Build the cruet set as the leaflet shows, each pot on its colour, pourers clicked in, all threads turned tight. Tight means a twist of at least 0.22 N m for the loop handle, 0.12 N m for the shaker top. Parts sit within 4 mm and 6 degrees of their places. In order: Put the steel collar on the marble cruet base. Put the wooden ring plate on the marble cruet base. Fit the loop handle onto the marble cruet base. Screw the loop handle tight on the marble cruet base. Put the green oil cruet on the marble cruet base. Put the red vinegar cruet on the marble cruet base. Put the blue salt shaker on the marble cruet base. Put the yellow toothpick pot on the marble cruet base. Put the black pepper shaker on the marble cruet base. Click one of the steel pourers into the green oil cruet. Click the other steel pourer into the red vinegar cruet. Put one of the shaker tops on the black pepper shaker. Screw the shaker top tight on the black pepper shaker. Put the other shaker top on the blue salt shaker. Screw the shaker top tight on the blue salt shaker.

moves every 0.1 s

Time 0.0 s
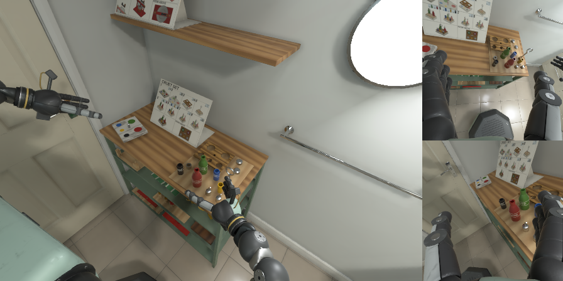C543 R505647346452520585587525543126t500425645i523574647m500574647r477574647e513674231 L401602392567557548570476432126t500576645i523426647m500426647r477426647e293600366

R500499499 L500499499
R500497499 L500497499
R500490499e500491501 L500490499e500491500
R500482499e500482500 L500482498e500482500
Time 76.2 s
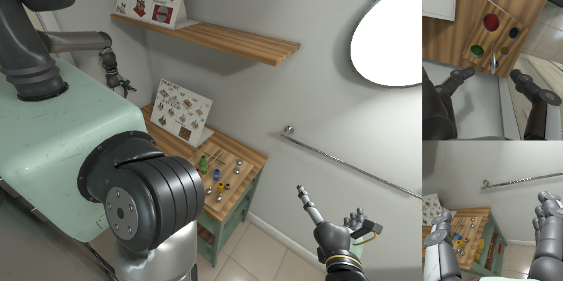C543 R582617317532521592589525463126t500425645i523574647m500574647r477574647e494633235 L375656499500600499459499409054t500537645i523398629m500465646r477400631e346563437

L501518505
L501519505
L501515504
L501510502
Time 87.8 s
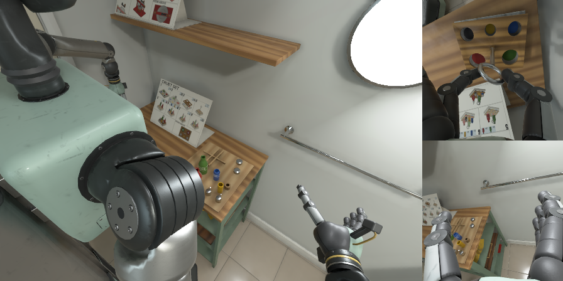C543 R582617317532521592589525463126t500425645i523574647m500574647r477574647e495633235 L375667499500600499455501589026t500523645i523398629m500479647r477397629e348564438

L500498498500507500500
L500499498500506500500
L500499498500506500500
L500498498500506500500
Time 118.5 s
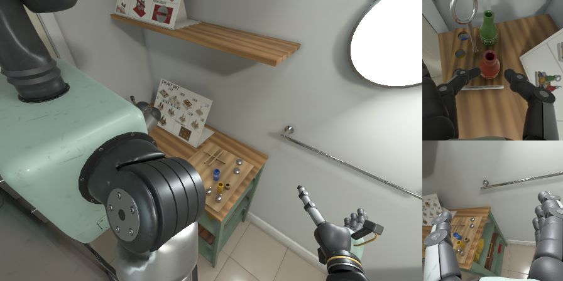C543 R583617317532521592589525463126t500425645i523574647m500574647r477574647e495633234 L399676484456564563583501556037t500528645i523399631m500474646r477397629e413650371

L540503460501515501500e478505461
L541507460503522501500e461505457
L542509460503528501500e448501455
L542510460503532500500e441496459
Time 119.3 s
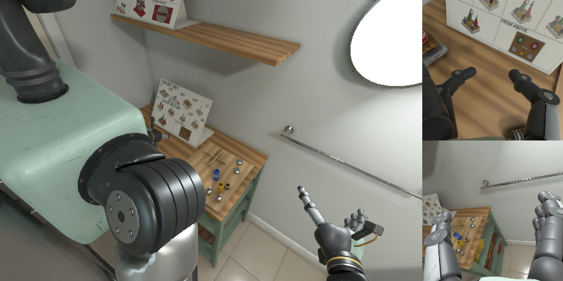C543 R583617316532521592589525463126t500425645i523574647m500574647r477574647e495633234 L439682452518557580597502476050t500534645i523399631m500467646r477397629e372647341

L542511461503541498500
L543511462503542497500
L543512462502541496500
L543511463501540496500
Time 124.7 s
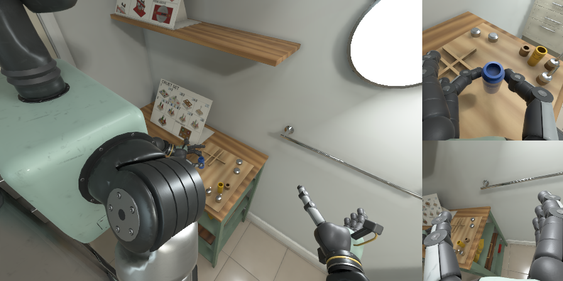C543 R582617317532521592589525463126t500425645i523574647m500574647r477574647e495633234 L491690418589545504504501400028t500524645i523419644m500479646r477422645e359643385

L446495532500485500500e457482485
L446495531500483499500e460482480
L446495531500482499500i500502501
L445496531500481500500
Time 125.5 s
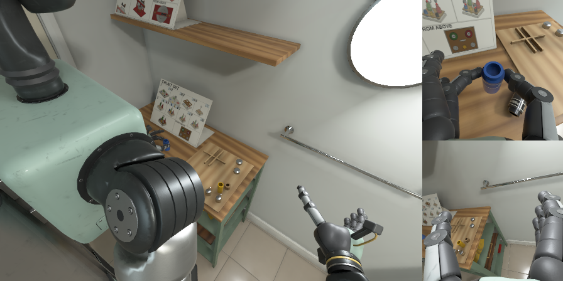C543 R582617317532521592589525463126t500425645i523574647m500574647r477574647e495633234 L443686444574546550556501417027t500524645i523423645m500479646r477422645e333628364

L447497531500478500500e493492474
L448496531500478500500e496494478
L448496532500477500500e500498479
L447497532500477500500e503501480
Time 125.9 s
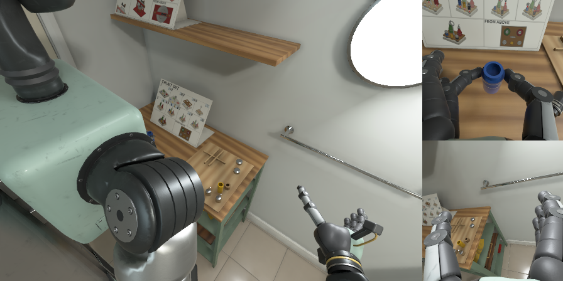C543 R582617316532521592589525463126t500425645i523574647m500574647r477574647e495633234 L419684457553546571580501440027t500524645i523423645m500479646r477422645e331625354

L448496532500478500500e505502485
L448496532500479500500e506504489
L448497532500480500500e506506494
L448497533500480500500e506507499
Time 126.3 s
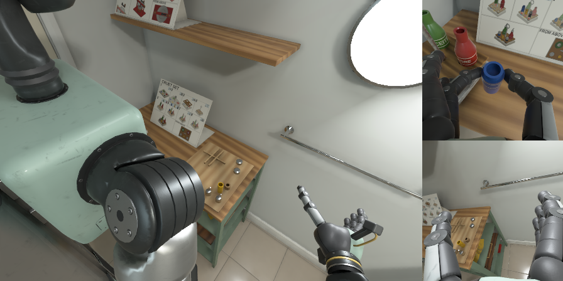C543 R582617316532521592589525463126t500425645i523574647m500574647r477574647e495633234 L395683470529546584594501467027t500524645i523423645m500479646r477422645e333627349

L449497533500481500500e507507504
L449499533500482500500e506507508
L449500536500484501500e506508514
L451501539500485501500e507508520
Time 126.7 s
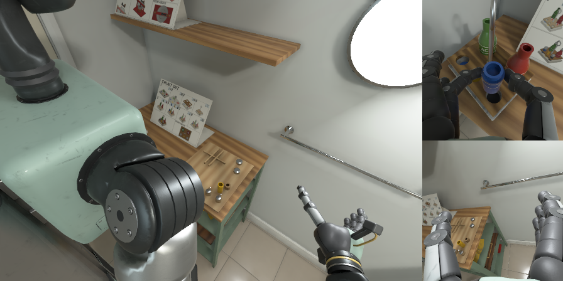C543 R582617316532521592589525463126t500425645i523574647m500574647r477574647e495633234 L371682484506546589600501493027t500524645i523423645m500479646r477422645e335629353

L459505541500487500500e509509527
L469508541500490500500e510510531
L481508534e509508528
L491506523e506504521
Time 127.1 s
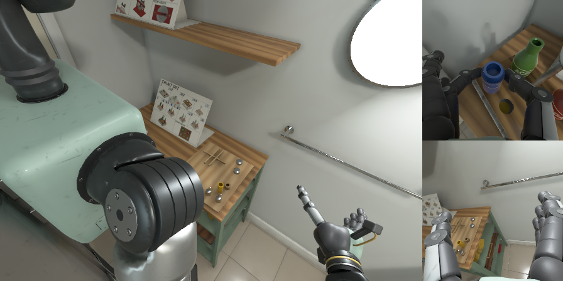C543 R582617317532521592589525463126t500425645i523574647m500574647r477574647e495633234 L356685500493545589600501507027t500524645i523423645m500479646r477422645e338633365

L498504510e503502511
L500500503e501501504
Le501500501
hold
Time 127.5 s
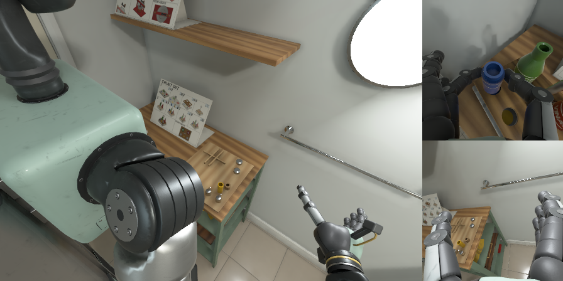C543 R582617317532521592589525463126t500425645i523574647m500574647r477574647e495633234 L355686503493546589600501507027t500524645i523423645m500479646r477422645e339633368

L500500499
L501502500
L502503501500500501500
L503503502
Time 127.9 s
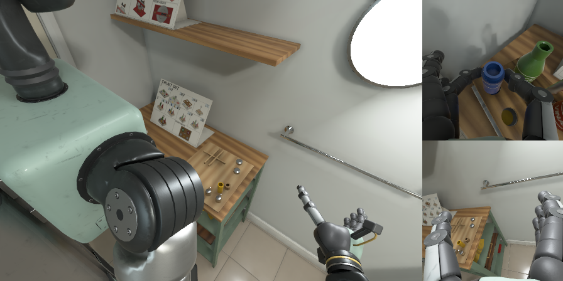C543 R582617317532521592589525463126t500425645i523574647m500574647r477574647e495633234 L356687503493546589600502507027t500524645i523423645m500479646r477422645e340634369

L502504501499500501500
L501505500
L500505499
L500505499
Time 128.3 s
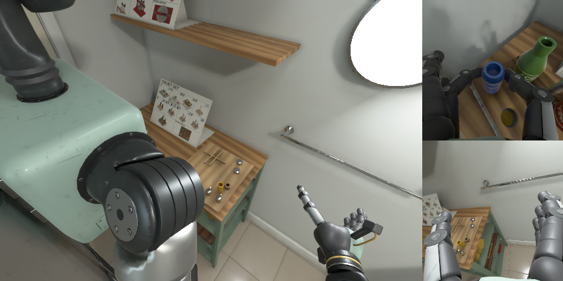C543 R582617317532521592589525463126t500425645i523574647m500574647r477574647e495633234 L356689504492546588600503507027t500524645i523423645m500479646r477422645e341635369

L500505500
L500505500
L500505499
L500505499
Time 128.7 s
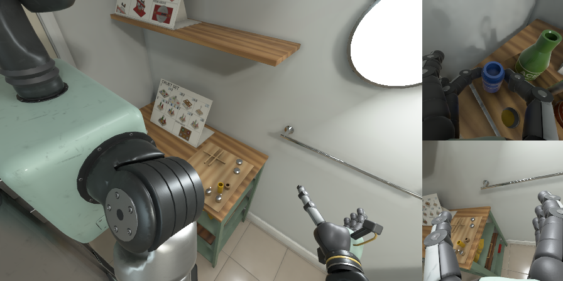C543 R582617317532521592589525463126t500425645i523574647m500574647r477574647e495633234 L356692504492546588600503507027t500524645i523423645m500479646r477422645e342635370

L500505499
L500505500
L499505500
L499505499
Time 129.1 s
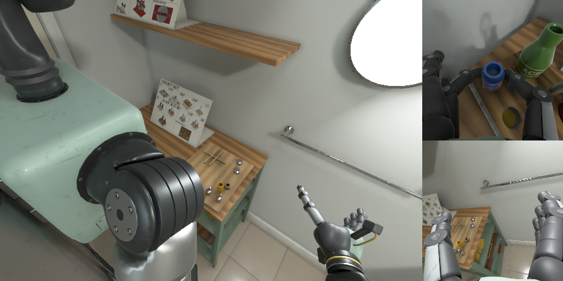C543 R582617317532521592589525463126t500425645i523574647m500574647r477574647e495633234 L356694504492546588600503507027t500524645i523423645m500479646r477422645e343636370

L500505499e500500502
L500505499t500490497m500515495e500500502
Lt500496499m500506498e501501501
Lt500501500m500499500
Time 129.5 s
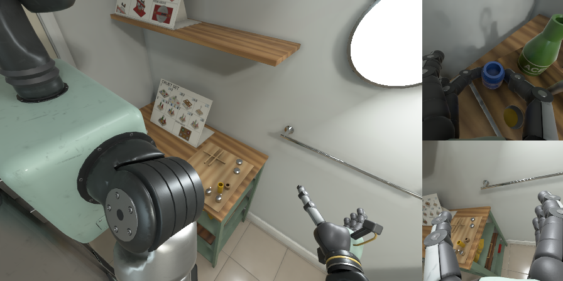C543 R582617317532521592589525463126t500425645i523574647m500574647r477574647e495633234 L356696504492546588600503507028t500524645i523423645m500478646r477422645e343636371

L500499500
Lt500501500
Lt500501500m500499500
Lt500503500m500498500
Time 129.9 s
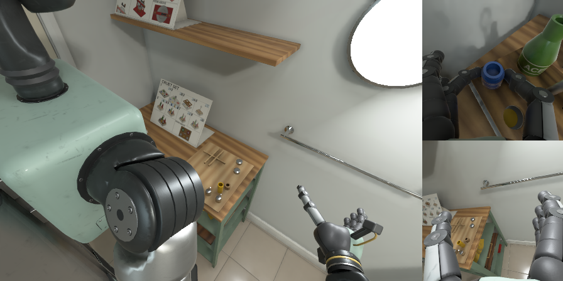C543 R582617317532521592589525463126t500425645i523574647m500574647r477574647e495633234 L356696504492546588600503507032t500526645i523423645m500476647r477422645e343637371

Lt500507500i500493496m500493500r500493497
Lt500506500i500486492m500494500r500486492
L500500499t500503500i500480488m500496500r500486492
Lt500501500i500484490r500487491
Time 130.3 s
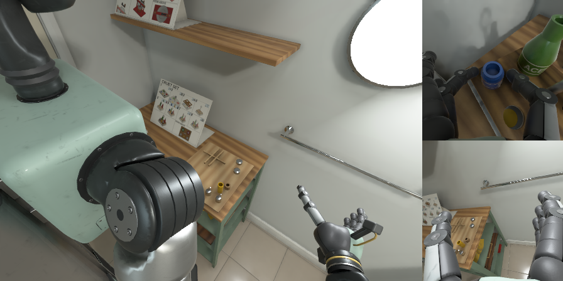C543 R582617317532521592589525463126t500425645i523574647m500574647r477574647e495633234 L356696504492546588600503507043t500531645i523411639m500471647r477411640e343637371

Li500488491r500487491
Li500493494r500490492
hold
Lr500497497
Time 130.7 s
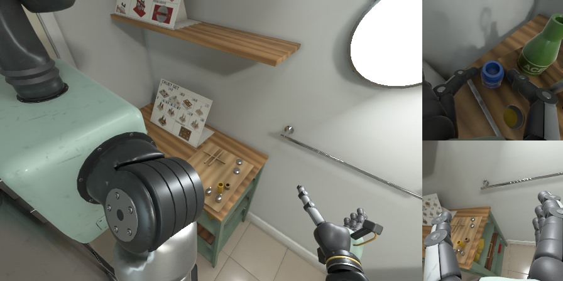C543 R582617317532521592589525463126t500425645i523574647m500574647r477574647e495633234 L356696504492546588600503507043t500531645i523399630m500471647r477399631e344637371

hold
hold
hold
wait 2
L500494492
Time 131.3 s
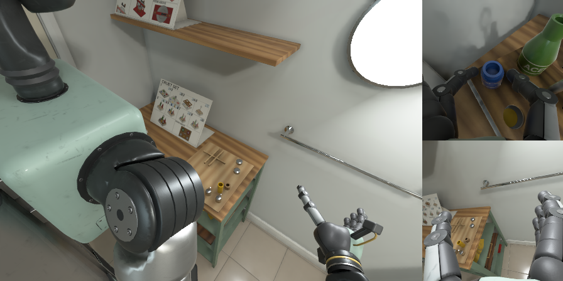C543 R582617317532521592589525463126t500425645i523574647m500574647r477574647e495633234 L356696504492546588600503507043t500531645i523398630m500471647r477398629e344637371

L501489484t500498500m500502500
L505486474m500504499r500500501
L511485467t500493499i500503503m500511498r500502502e491494472
L524487461500502500500t500499500i500499500m500502500r500499500e494495470
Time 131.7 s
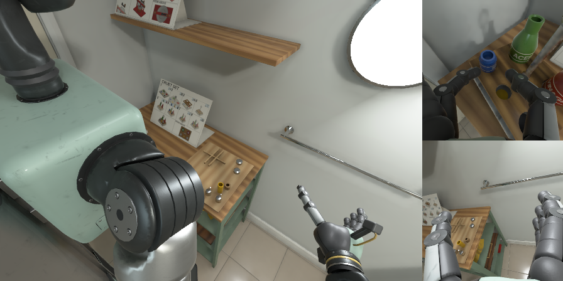C543 R582617317532521592589525463126t500425645i523574647m500574647r477574647e495633234 L361690492493547588600503507034t500528645i523399630m500476646r477398630e341635361

L537492459500506500500m500498500e498497471
L545495460499510500500m500495501r500499499e496495476
L549497461497515500500e492491482
L549498463496518501500i500498498e488488489
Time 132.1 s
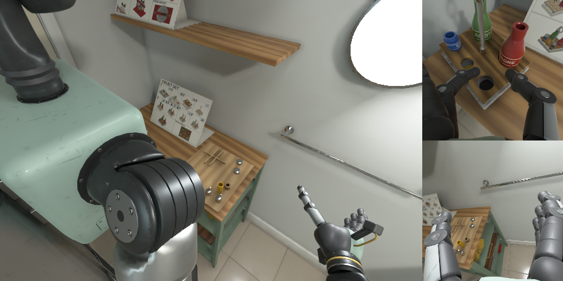C543 R582617316532521592589525463126t500425645i523574647m500574647r477574647e495633234 L382688475508550586599503489038t500529645i523399631m500473646r477398629e339632350

L551499464496521501500e486486496
L551499465496523501500e484486503
L550500465496524501500e484486509
L550500465496525502500e485487516
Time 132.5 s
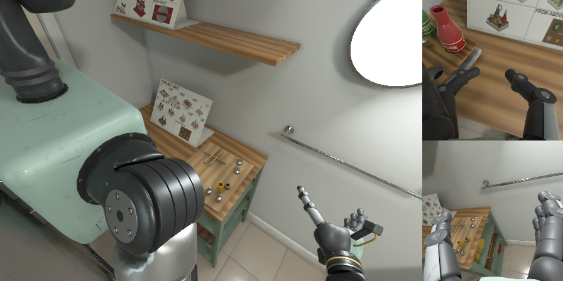C543 R582617316532521592589525463126t500425645i523574647m500574647r477574647e495633234 L405688460534555576590503457038t500529645i523399631m500473647r477398629e333627350

L551499465495526503500e486488524
L551499466495527503500e489491531
L551499466495528503500e493494537
L551499466496528504500e499497541
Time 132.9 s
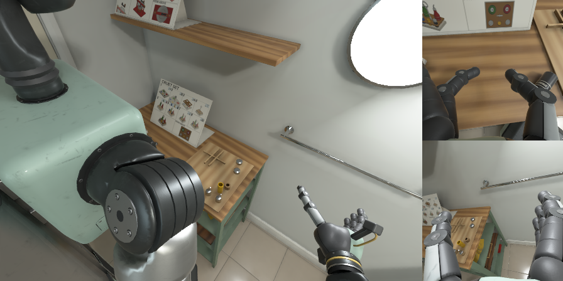C543 R582617316532521592589525463126t500425645i523574647m500574647r477574647e495633234 L429688445558562553566503425039t500529645i523399631m500473647r477397629e328623362

L550499466497528505500e505500545
L550498466497528505500
L550499465497528505500
L550499464498528506500
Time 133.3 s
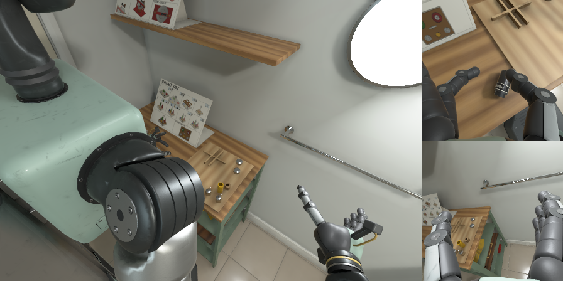C543 R582617317532521592589525463126t500425645i523574647m500574647r477574647e495633234 L452688430569568524530503405039t500529645i523399631m500473647r477397629e332625380

L550498463498527506500
L550498463499526505500
L550499463500525505500
L551498462500524505500
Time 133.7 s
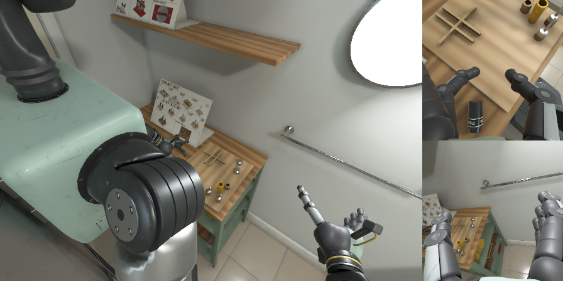C543 R582617317532521592589525463126t500425645i523574647m500574647r477574647e495633234 L475688414567574497492503400039t500529645i523399631m500473647r477397629e350634396

L550498462500522505500
L550499462501520505500
L551499461501518504500
L547501462501514503500
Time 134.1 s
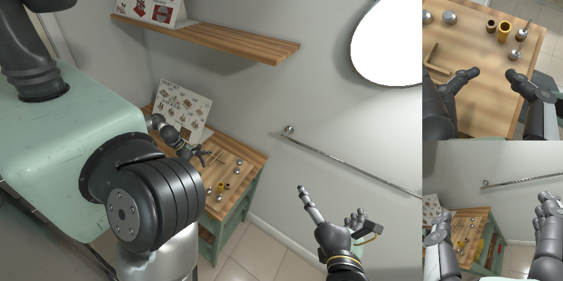C543 R583617317532521592589525463126t500425645i523574647m500574647r477574647e495633234 L498689398559578480464502407039t500529645i523399631m500473647r477397629e378641405

L543502465501511502500
L532503474
L520503483
L508502492
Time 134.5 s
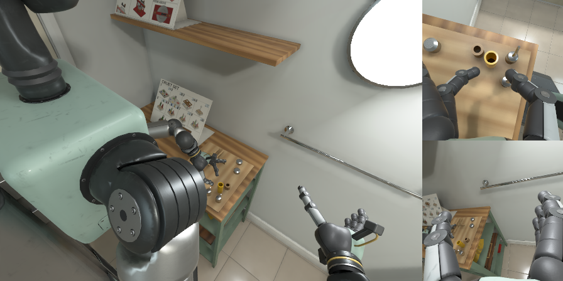C543 R583617316532521592589525463126t500425645i523574647m500574647r477574647e494633234 L511690389556579476458502409039t500529645i523399631m500473647r477397629e396644403

L501500498
L499499500
hold
L501500500
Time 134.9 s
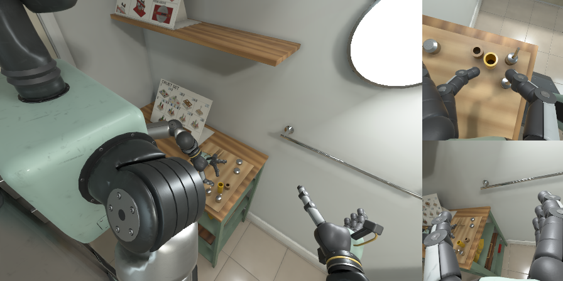C543 R583617317532521592589525463126t500425645i523574647m500574647r477574647e494633234 L511690389556579476458502409039t500529645i523399631m500473647r477397629e397644403

L506507499
L511513498
L511515497
L509513496500500499500t500499500i500498498m500501500
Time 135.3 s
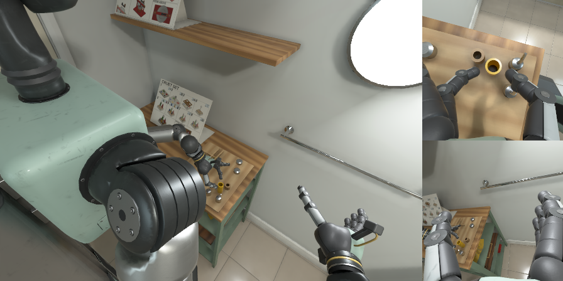C543 R583617316532521592589525463126t500425645i523574647m500574647r477574647e494633234 L516696388556579476458502409039t500529645i523399631m500473647r477397629e400644401

L507511495t500497499i500499499m500505499r500501501
L505509497t500499500m500501500r500499500
L503505499500500500500t500497499m500504499r500501501
L500501499t500500501i500497497m500499501r500500499
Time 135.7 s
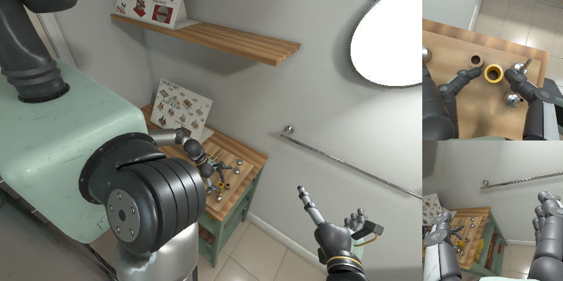C543 R583617316532521592589525463126t500425645i523574647m500574647r477574647e494633234 L519700387557579476458502409034t500527644i523400631m500476646r477398630e402645400

hold
Lt500500501i500498498m500500501r500498498
Lt500496500i500498498m500505500
Lt500492500m500506500
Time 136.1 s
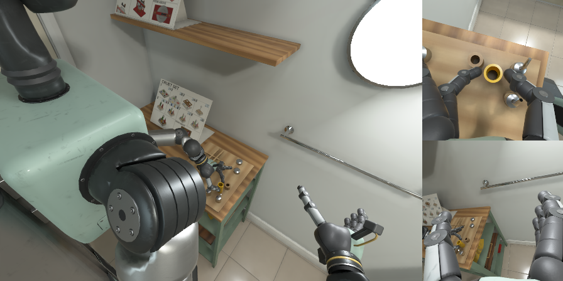C543 R583617316532521592589525463126t500425645i523574647m500574647r477574647e494633234 L518700387557579476458502409031t500526645i523400632m500477647r477400632e402645400

Lt500495500m500506500
Lt500495500m500506500
Lt500499499m500502499
Lt500494498i500498498m500509497r500498498
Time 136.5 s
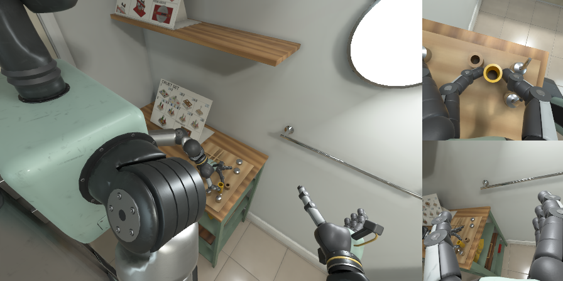C543 R583617316532521592589525463126t500425645i523574647m500574647r477574647e494633234 L518700387557579476458502409025t500522645i523400632m500480647r477400632e402645400

Lt500489496i500501501m500515494r500502501
Lt500486495i500505504m500520492r500505504
L499499500i500507505r500506505
Li500507505r500505503
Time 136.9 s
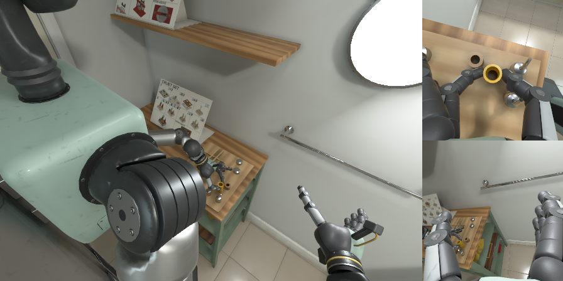C543 R583617316532521592589525463126t500425645i523574647m500574647r477574647e494633234 L519700387557579476458502409022t500520644i523406637m500481646r477407638e402645400

Li500507505r500503502
Li500507504r500502502
Li500507504r500505503
Lr500504502
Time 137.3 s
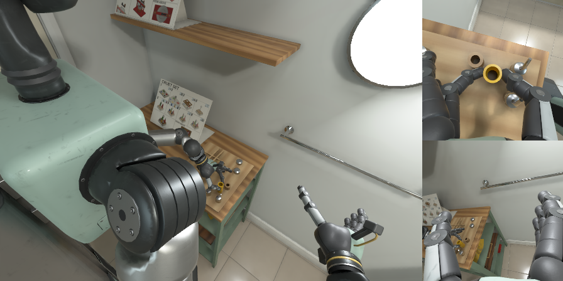C543 R583617316532521592589525463126t500425645i523574647m500574647r477574647e494633234 L519700387557579476458502409022t500520644i523414642m500481646r477413641e402645400

Li500505503r500501501
hold
L498498500t500488496i500504502
hold
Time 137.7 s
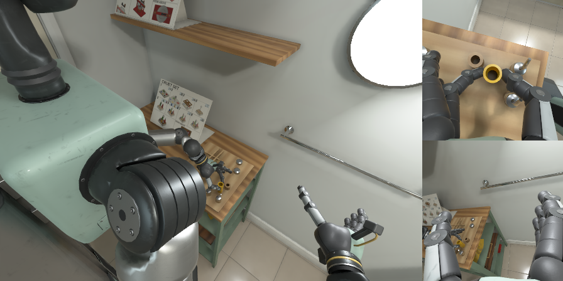C543 R583617316532521592589525463126t500425645i523574647m500574647r477574647e494633234 L518699387557579476458502409022t500520644i523419644m500481646r477413641e402645400

hold
Li500502500m500520492
L499495500
L498488501i500502501
L493481506
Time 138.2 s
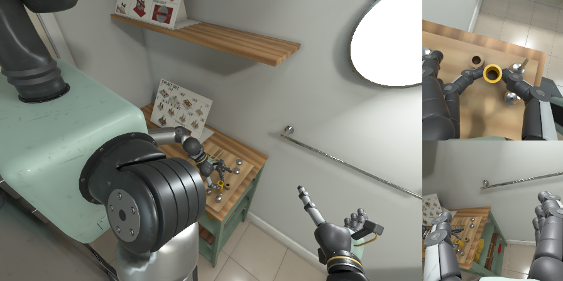C543 R583617316532521592589525463126t500425645i523574647m500574647r477574647e494633234 L518696387557579476458502409022t500520644i523421645m500481646r477413641e402645400

L483478514
L471480523500498500500
L459484531499495500500
L453488535499491500500e453492513
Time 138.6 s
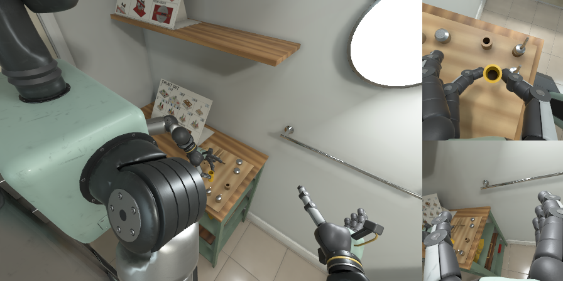C543 R583617317532521592589525463126t500425645i523574647m500574647r477574647e494633234 L504688398558579479463502407022t500520644i523422645m500481646r477413641e392643404

L449491538500488500500
L450494536500487500500
L450496536500485500500
L450497535500483499500
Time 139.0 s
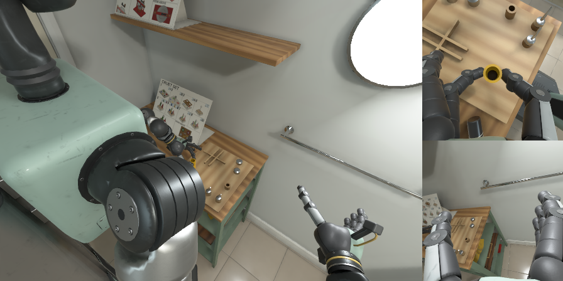C543 R583617317532521592589525463126t500425645i523574647m500574647r477574647e494633234 L481686413561579492484502401022t500520644i523422645m500481646r477413641e368638405

L449497535500483500500
L448497536500482500500
L450497536500481500500
L449497535500480500500
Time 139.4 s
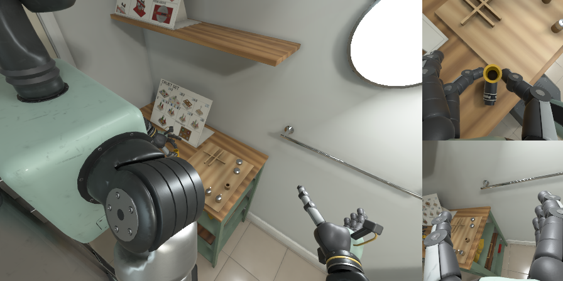C543 R582617317532521592589525463126t500425645i523574647m500574647r477574647e495633234 L459685428561579508512502401022t500520644i523422645m500481646r477413641e345628400

L449496535501479500500
L449496535501479500500
L449497534500479500500
L448497534500478500500
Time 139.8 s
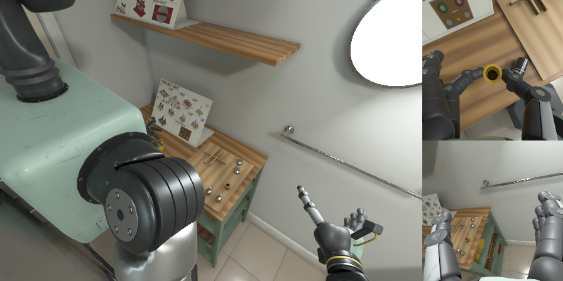C543 R582617317532521592590525463126t500425645i523574647m500574647r477574647e495633234 L436683442555579527542502409022t500520644i523422645m500481646r477413641e329616392

L449497533501479500500
L449497533501479500500
L448498534500479501500
L449498534500480501500e489492482
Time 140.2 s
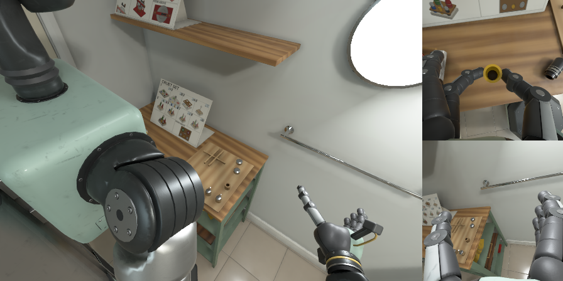C543 R582617316532521592589525463126t500425645i523574647m500574647r477574647e495633234 L413682456544579543567502426022t500520644i523422645m500481646r477413641e321610382

L449497534500481500500e496503477
L450497534500482500500e502513475
L451498534500483500500e507518479
L451499535500484501500
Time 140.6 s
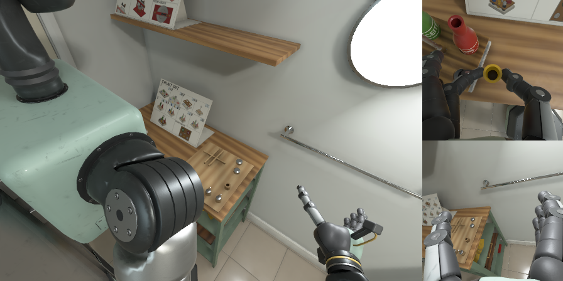C543 R582617316532521592589525463126t500425645i523574647m500574647r477574647e495633234 L390681471532579553584502446022t500520644i523422645m500481646r477413641e322614373

L452500537500485501500
L455503539500488500500
L459507537500491500500e502499514
L467508531501493501500e502498515
